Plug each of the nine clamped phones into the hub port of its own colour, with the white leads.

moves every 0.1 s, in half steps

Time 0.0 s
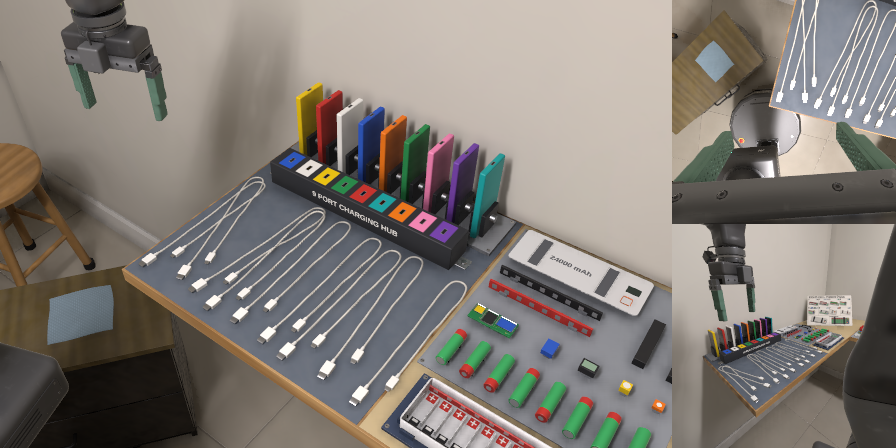C541 R417631466500600500596500470110e353553402

R498500499
B500497499
B501490495
B501480490
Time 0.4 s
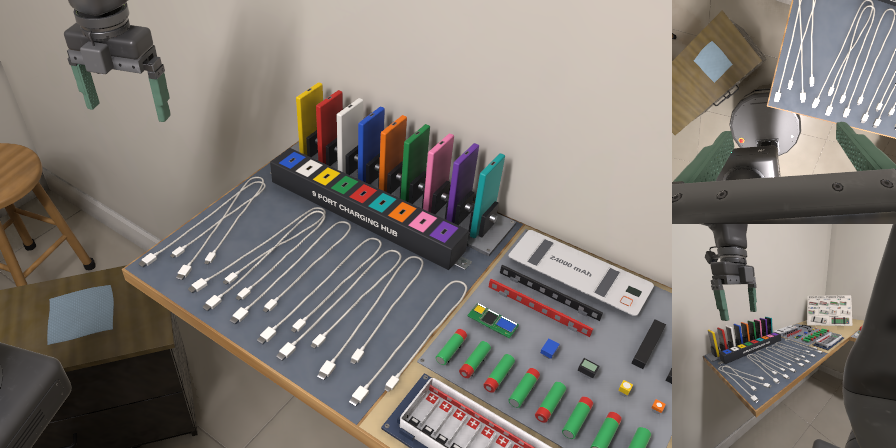C541 R419631465500600500595500470110e354553402

B502469484
B502459479
B503451475
B503444472
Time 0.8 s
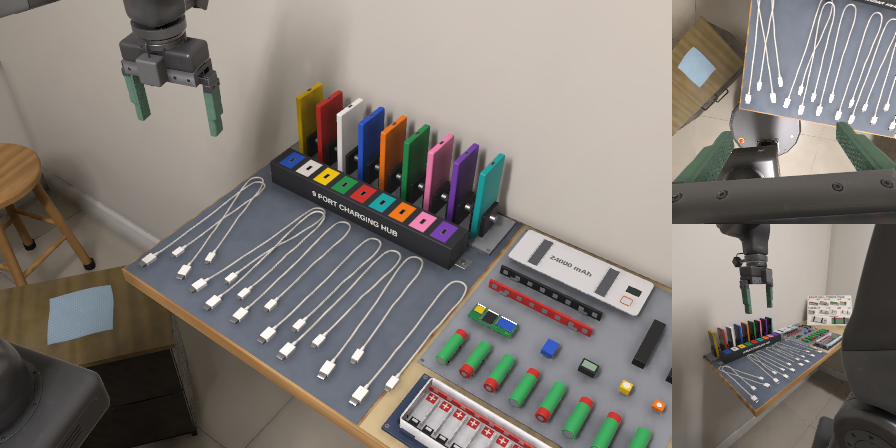C541 R442631456500600500593500464110e371553397

B503439469
B503434467
R501498498 B503432465
B503430464
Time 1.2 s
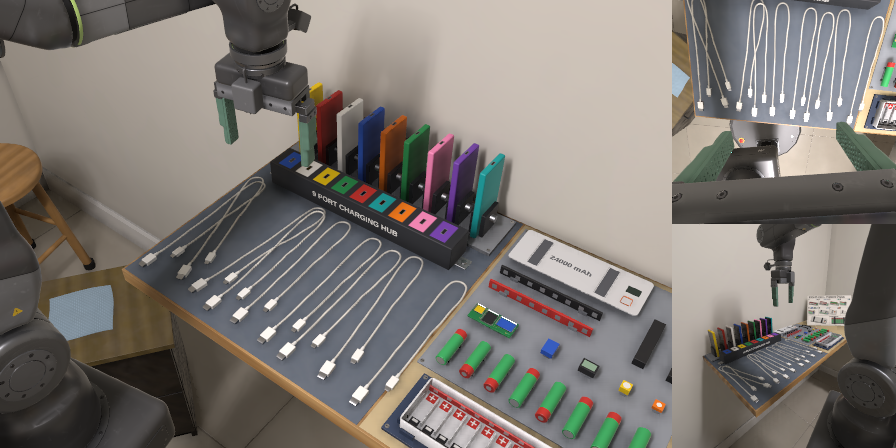C541 R477631438500600500589500454110e399553387

B502431465
B502433466
B502437468
B503442470
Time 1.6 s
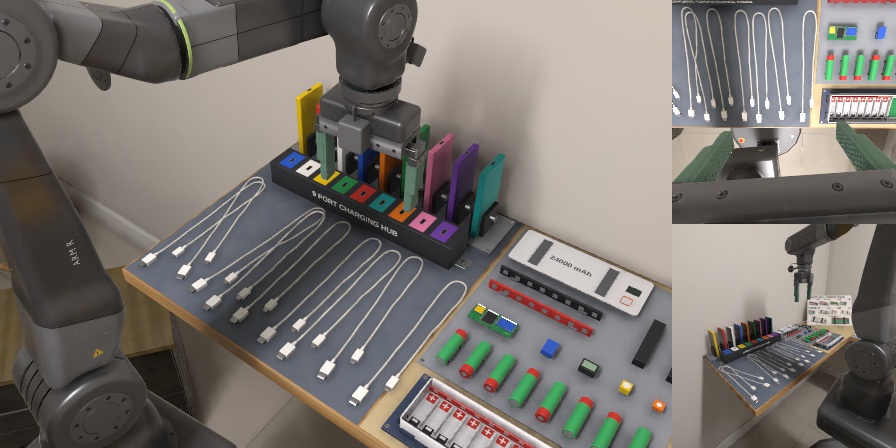C541 R509631416500600500584500446110e427553373

B503448474
B503456478
B502465482
B501475487
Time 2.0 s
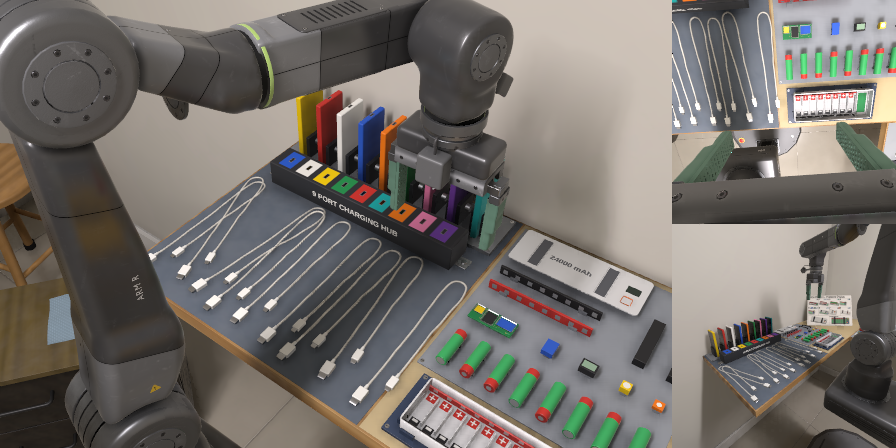C541 R528631401500600500581500441110e445553363

B501485492
hold
hold
hold
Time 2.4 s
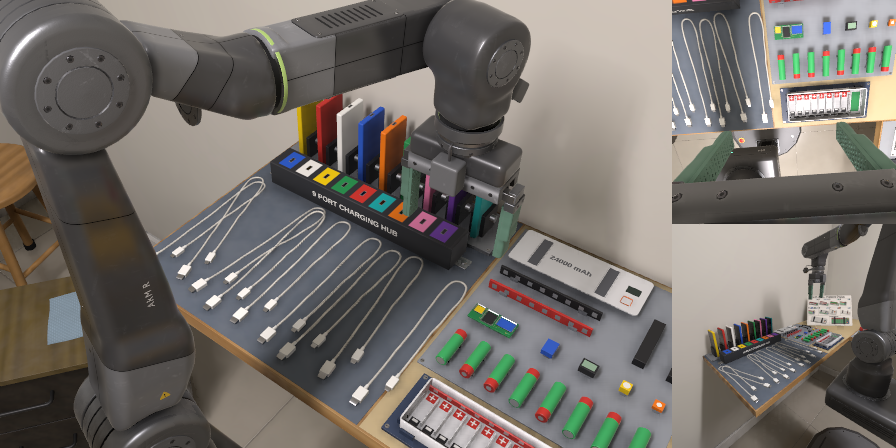C541 R530631399500600500580500440110e448553361

hold
hold
hold
hold
R498498499
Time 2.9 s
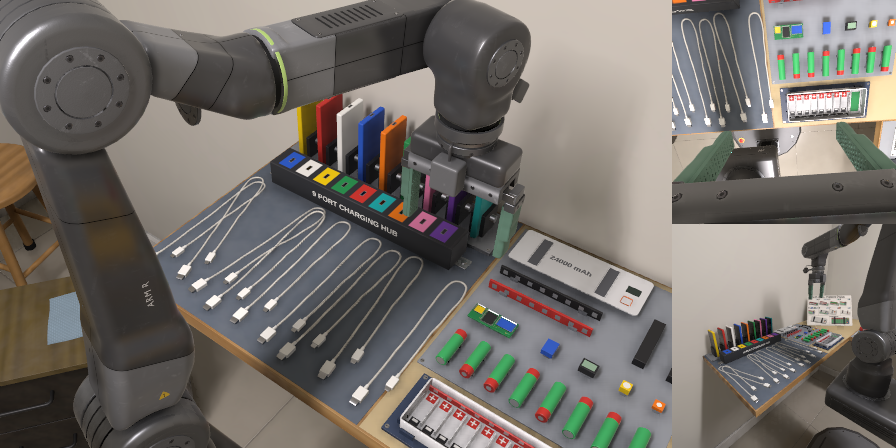C541 R530631399500600500580500440110e448553361

R498488499e500488500
R500472500e500472500
R500456500e500460500
R498446499e498458499
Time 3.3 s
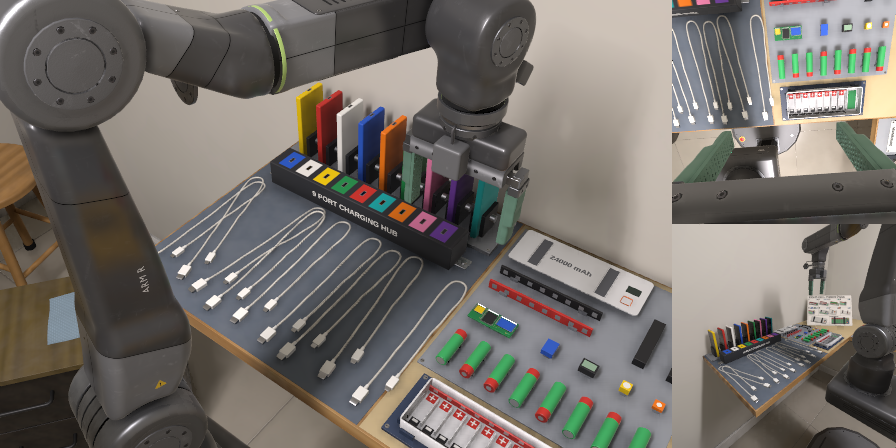C541 R530624399500600500580500440110e448549361

R497448501e498458499
R497456501e500458500
R498460499e500458500
R500460500e500458500
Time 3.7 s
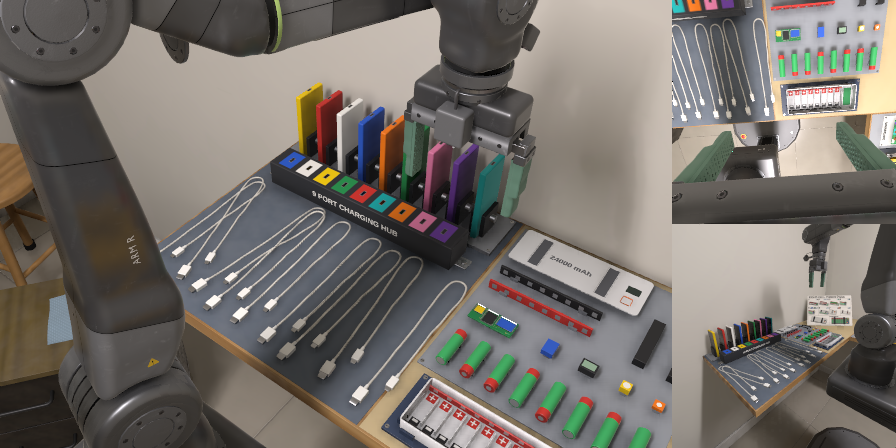C541 R530614399500600500580500440110e448540360

R500466500e502458501
R498478499e504466502
R498492499
hold
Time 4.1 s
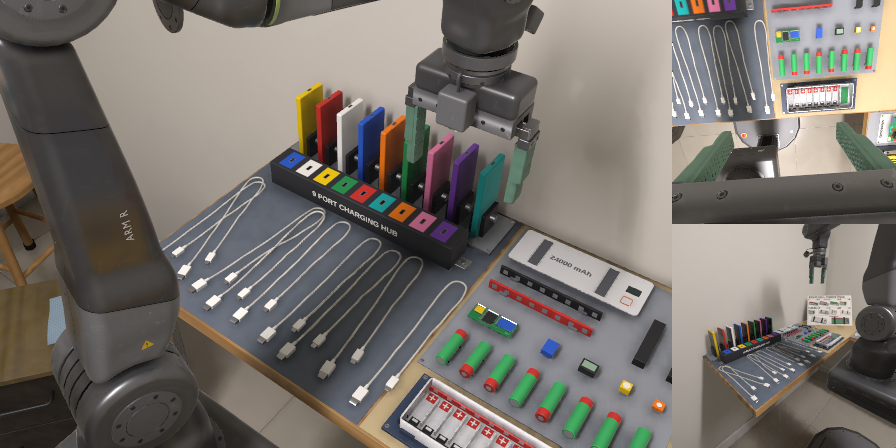C541 R530611399500600500580500440110e449533361

hold
hold
hold
R485506508497500501460
R470514516494500504460
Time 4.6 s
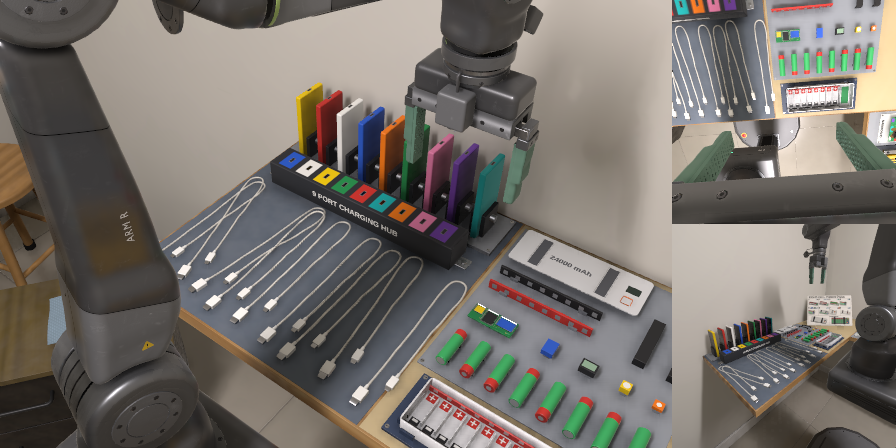C541 R529611400500600499580500440110e448533361

R450524529489500508460
R431534540488500512500
R412544550485500513460
R400550557481500515460
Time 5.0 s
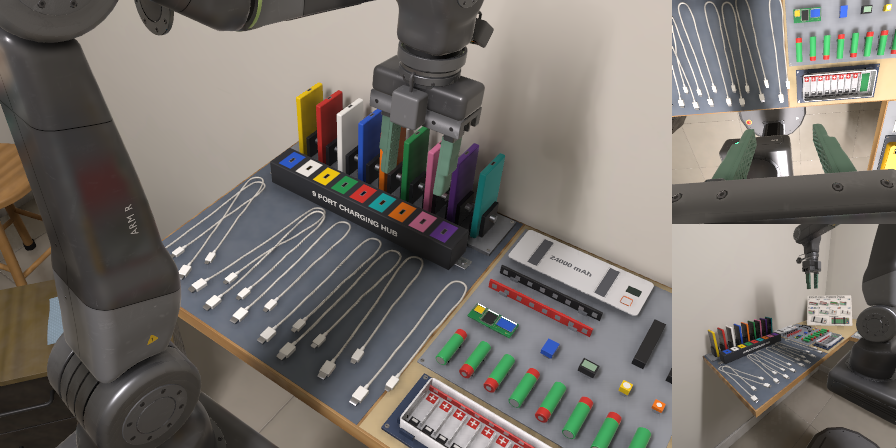C541 R516618408493599490580500440051e448533362

R394552561479500516476
R395554562479500516500
R395554562480500517500
R394554561480500517500
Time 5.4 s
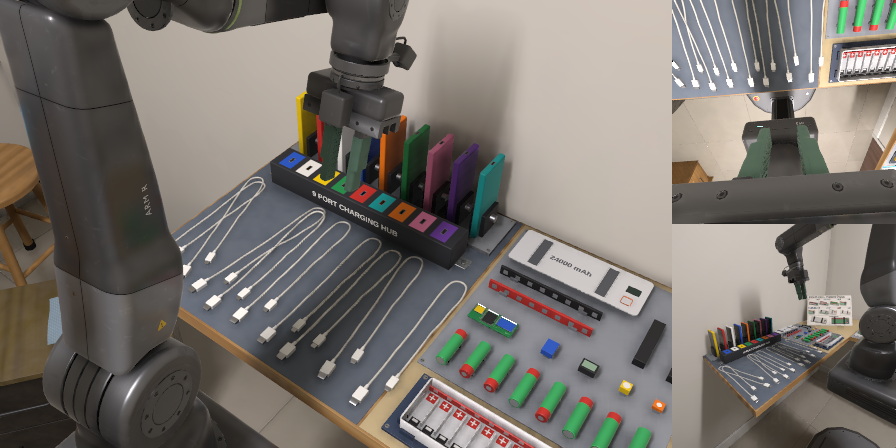C541 R494630420482595474580499440027e450534372

R393552563480500517500
R395552564480500517500
R395554562482500518500
R395554562482502518500
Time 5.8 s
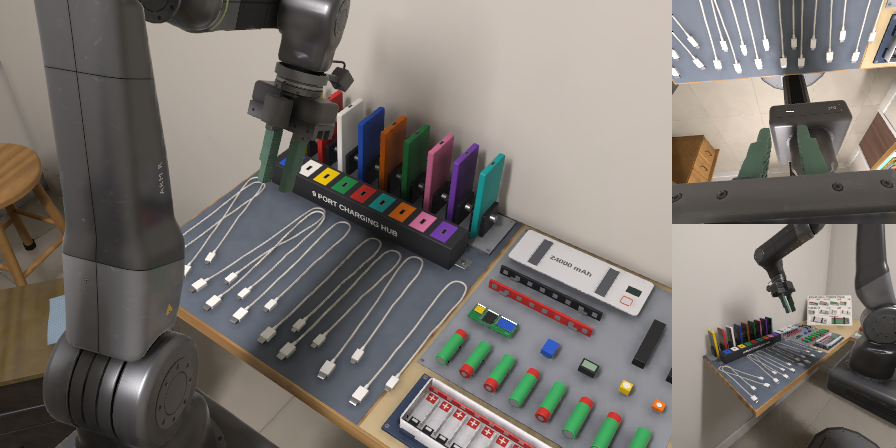C541 R471641434472587460581499441027e451539389

R395552562480502517500
R395552562480500517500
R395554562480500517500
R396554560480502517500
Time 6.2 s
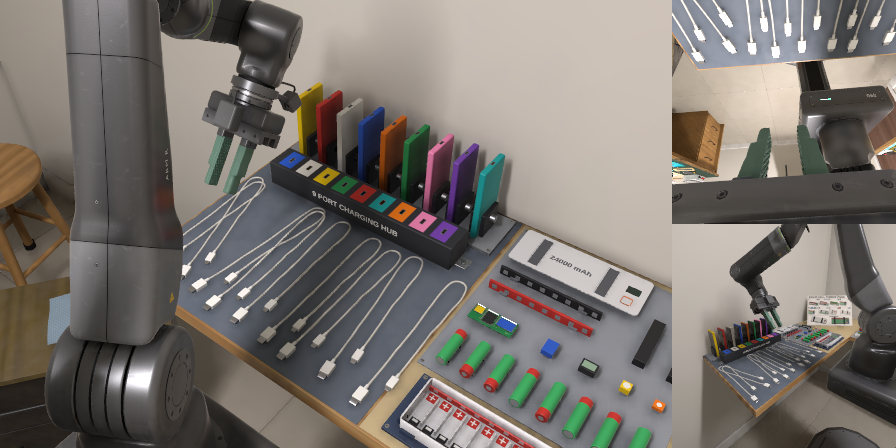C541 R449653447463577448581499441027e447548410

R398554561480502517500
R398554561482502518500
R399558559482502518500
R403566552480502517500
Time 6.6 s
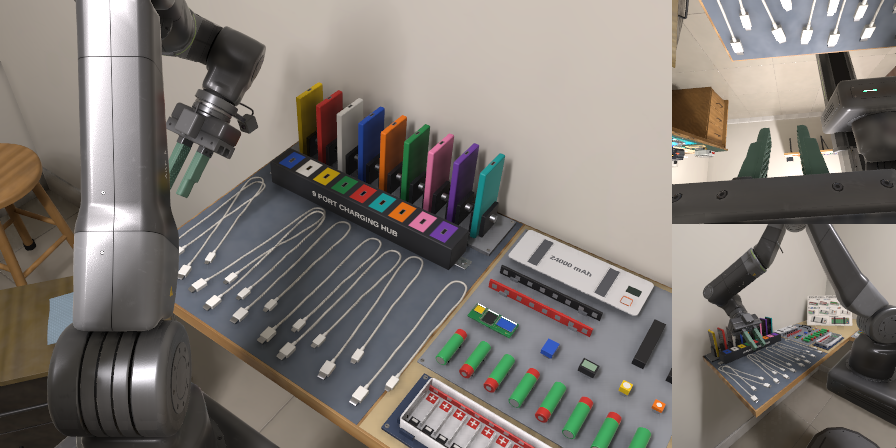C541 R427665459454563437580499441027e440563430

R417584532483500516500
R434600512486500515500
R456596494490502511500
R476580486
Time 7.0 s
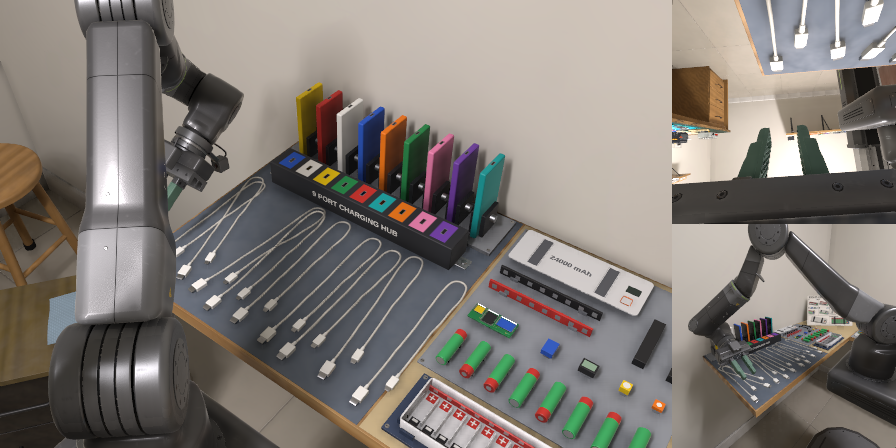C541 R413684463449551430581500441027e434581445

R488556483
R493536487
R498518495500500500500
hold
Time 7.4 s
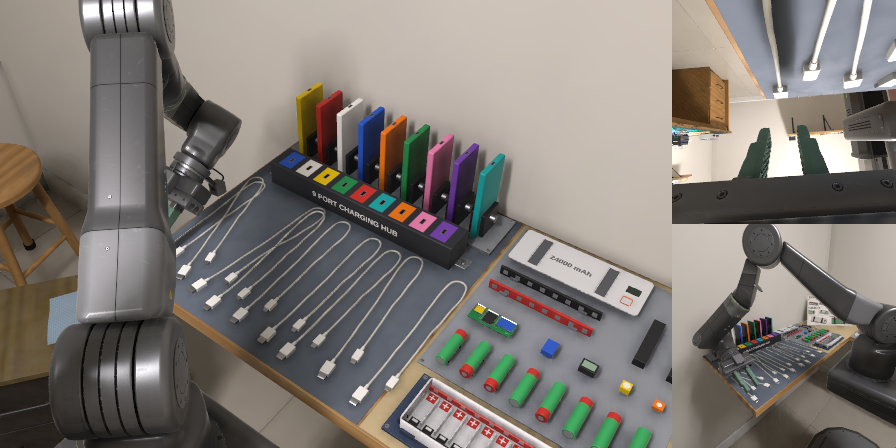C541 R411693461449550430580500440027e433587448

R501498498
hold
hold
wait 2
R502496496
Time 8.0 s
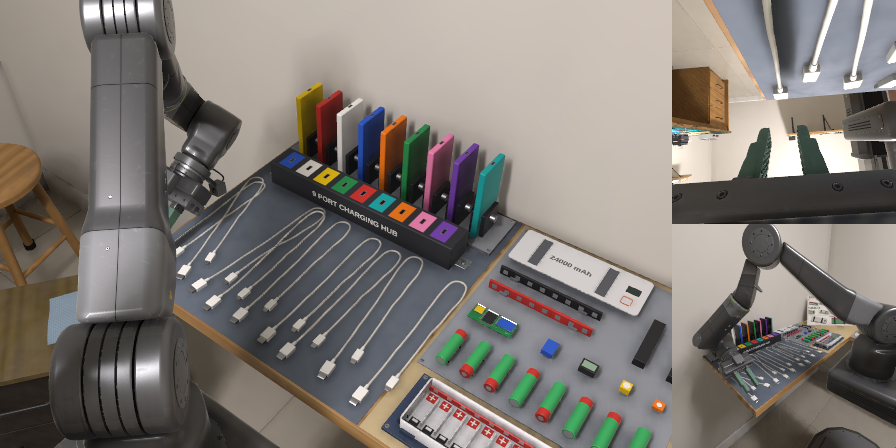C541 R411693461449550430580500441027e433587448

hold
hold
hold
R499508497
R501518498500502500500
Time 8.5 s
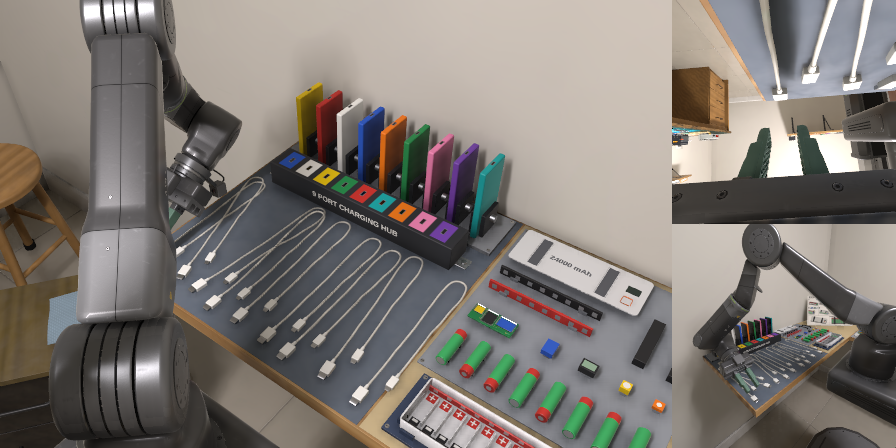C541 R411694461449550430580500440027e433587449

R500526500
R502528501
R501528498
R501524498502502501500
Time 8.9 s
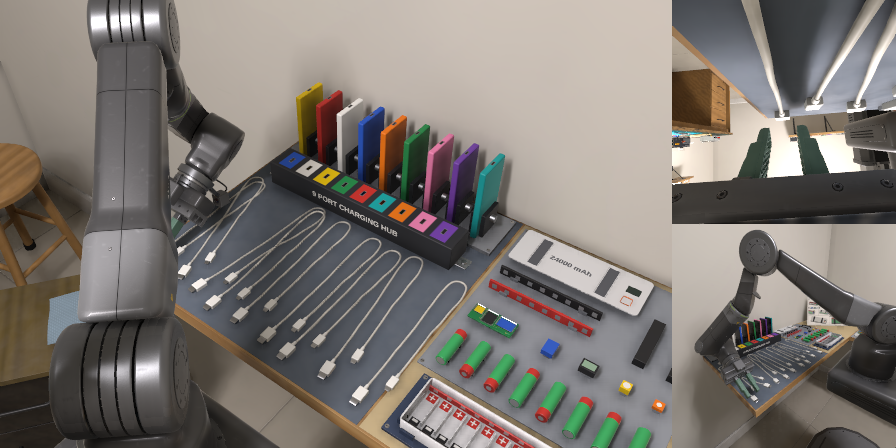C541 R411700461448550431580500440027e433591451

R499518497
R499512497
hold
R501500498
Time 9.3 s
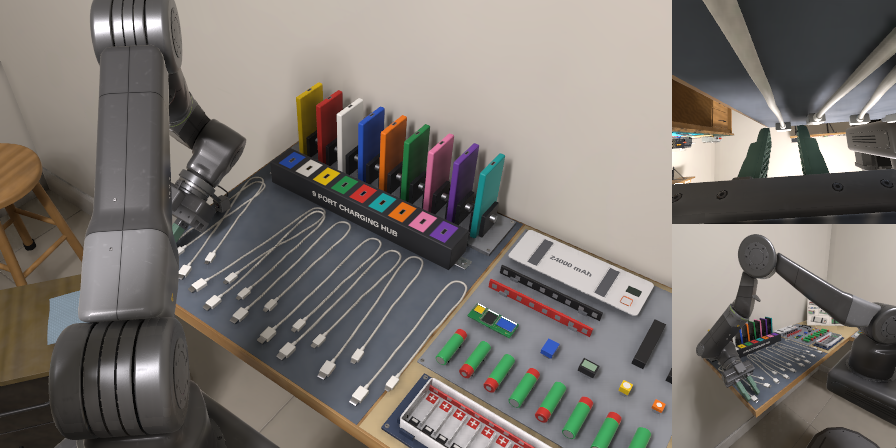C541 R411702461447550431579500439027e433593452

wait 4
R499500497
R499502497
R501502498
R501502498
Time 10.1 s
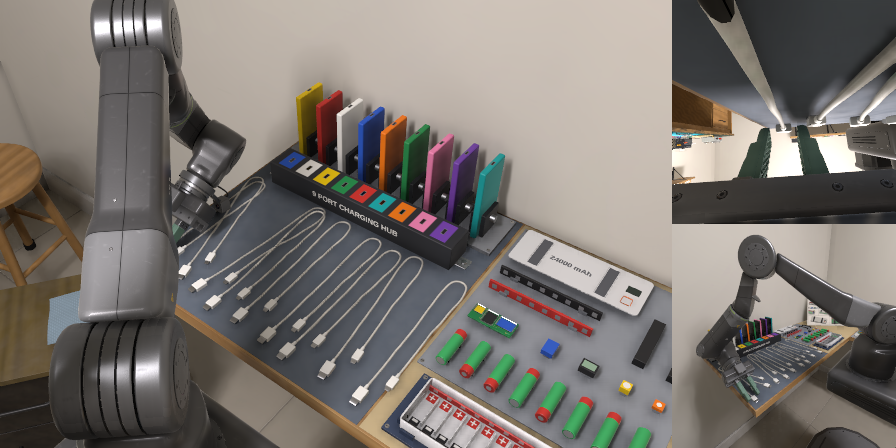C541 R411703461447550431579500439027e433594452

hold
R499502497
hold
R501498498
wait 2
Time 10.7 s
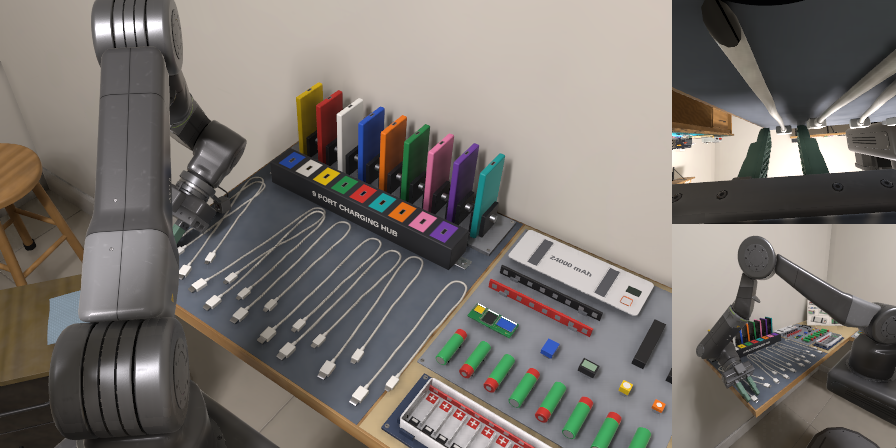C541 R411703461447550431579500439027e433594452

hold
hold
hold
R499498497500500500473
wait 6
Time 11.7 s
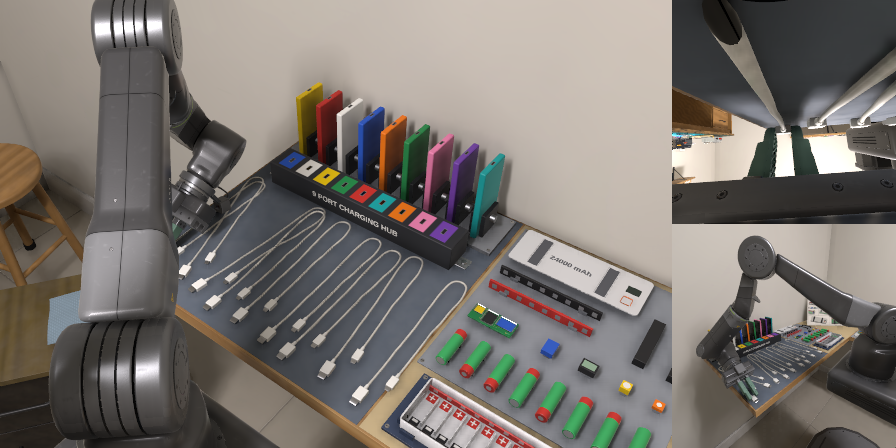C541 R411703461447550431579500439015e433594452

hold
R501482498
R503464499502498501500
R507438504511492501500
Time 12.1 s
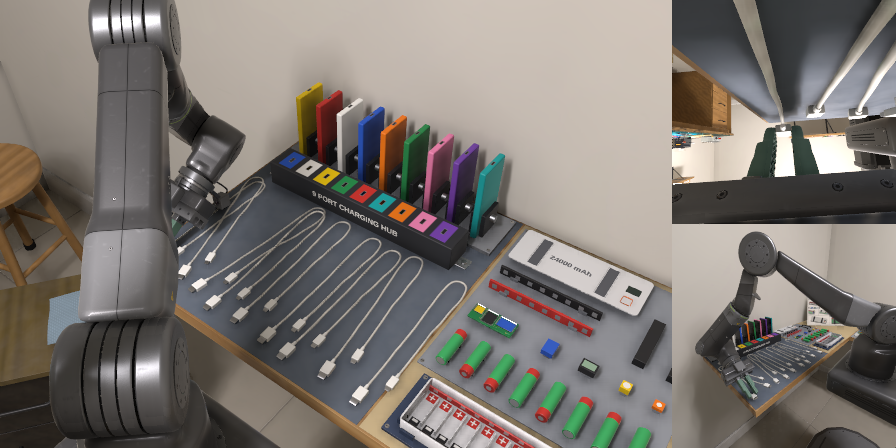C541 R411701461448550431580500439015e433592451

R516416512523484503500
R534420526540472504500
R551436541553460506500
R564456552561456508500
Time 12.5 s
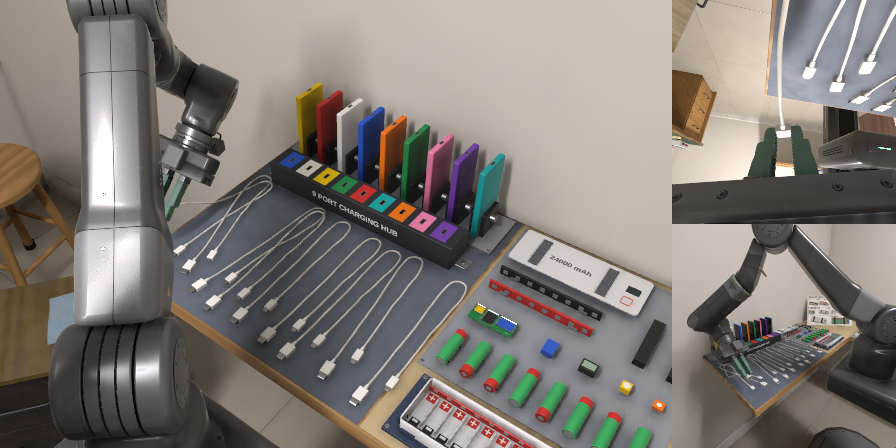C541 R418685467458566438589517458015e433576442

R568470556563456509500
R571480555564454507500
R571482555564454507500
R573482554564456507500
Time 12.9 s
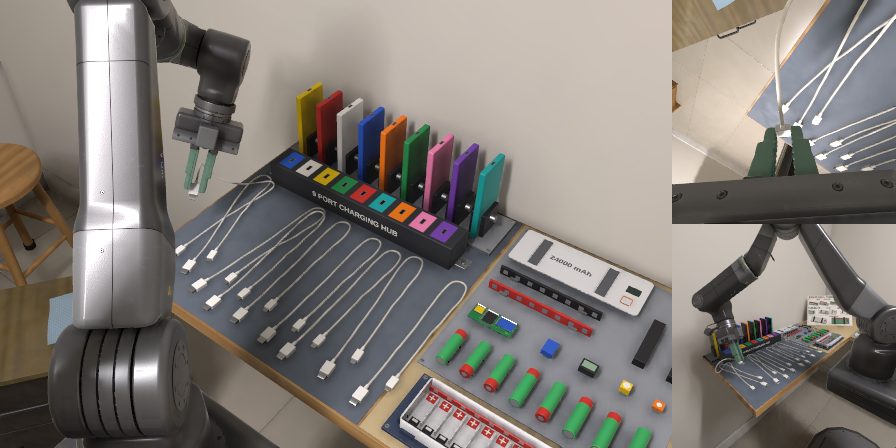C541 R434680481471589466594534508015e438566433

R574484553564456507500
R574484553564456507500
R574484553564456507500
R574488553564456507500
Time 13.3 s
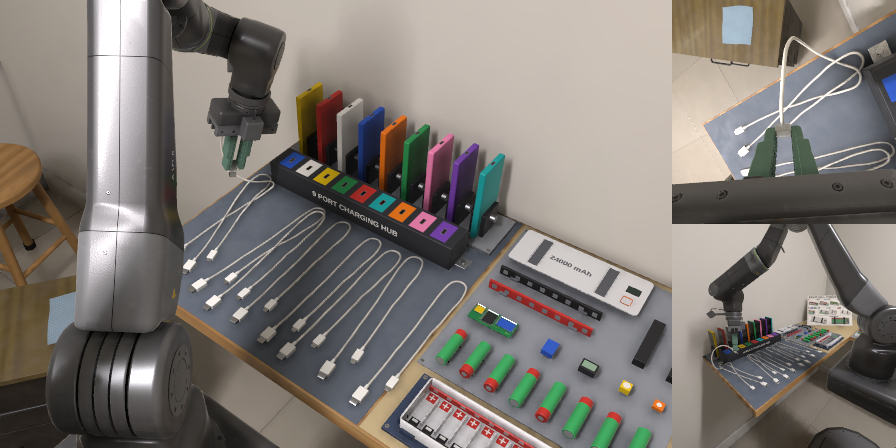C541 R450677493470595500582525551015e445559426

R576492553564456507500
R577502561561456508500
R576512567555462507500
R565522566534476503500
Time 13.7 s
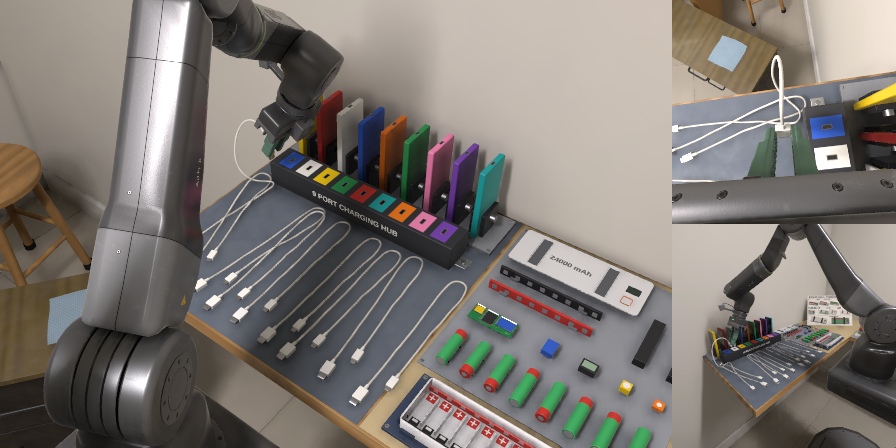C541 R466678507461588528563503578015e458562427

R551528559515490501500
R531528540
R519526525
R510518512
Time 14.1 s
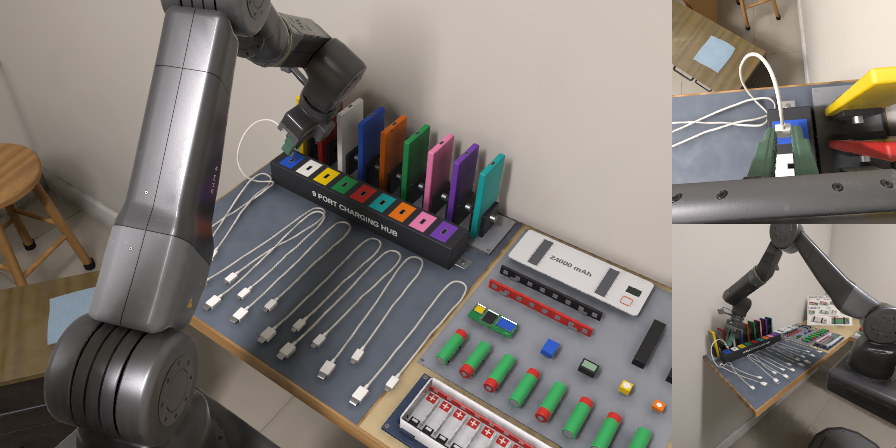C541 R472684515460587530561500580015e464571434

R505514503
hold
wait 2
R499498497
hold
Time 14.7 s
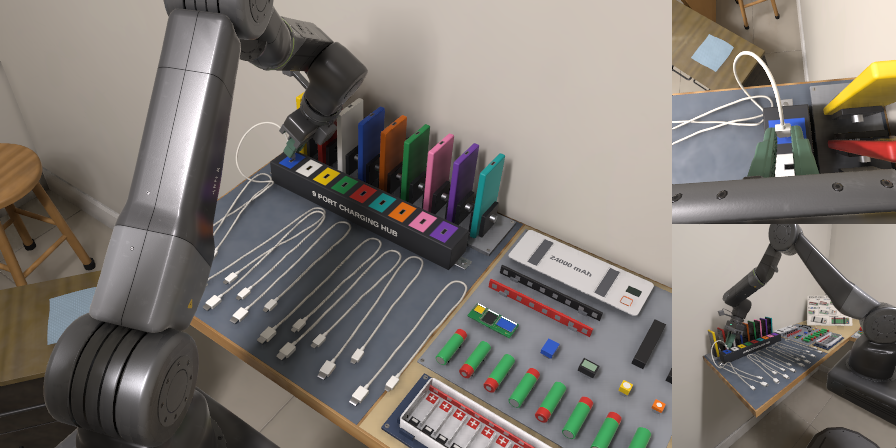C541 R473686516460587530561500579015e464572435

R502504501
R504508502
R504510502
R500508500
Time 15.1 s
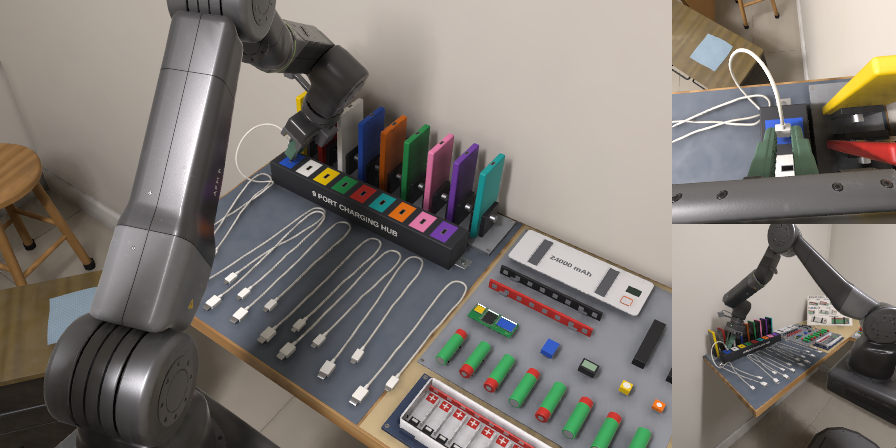C541 R473688516460587530561500579015e465573436

R501508498
R499510497
R499518497
R499524497
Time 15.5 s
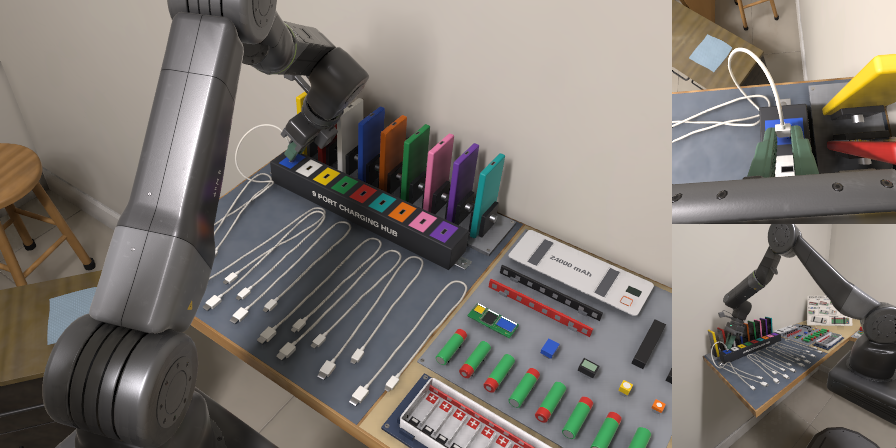C541 R473688516460586531561499580015e465574437

R501530498
R500534500
R501536498
hold
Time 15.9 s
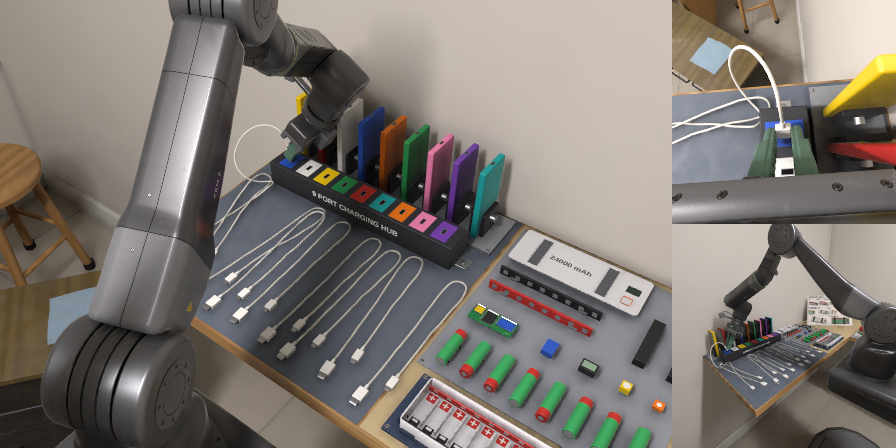C541 R473689517459585532561499580015e465575437

R502532496
hold
R502530496
R503520495
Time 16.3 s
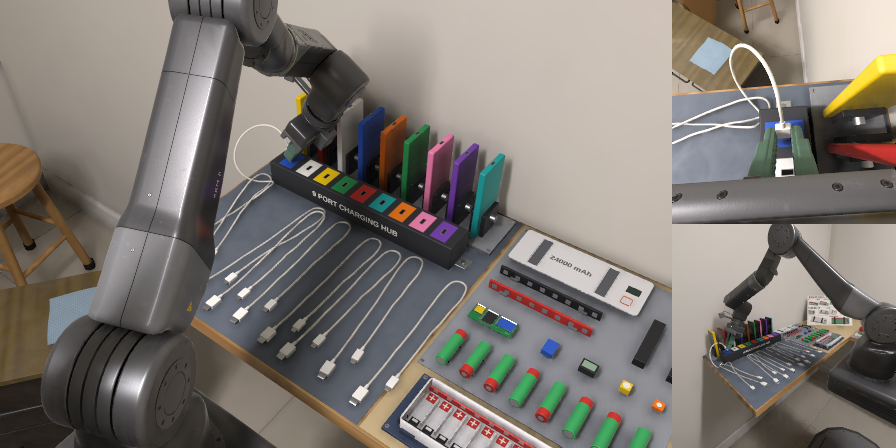C541 R473689517459585532561499580015e465575437

R504510496
R504502496
R504494496
R502490496502500501500
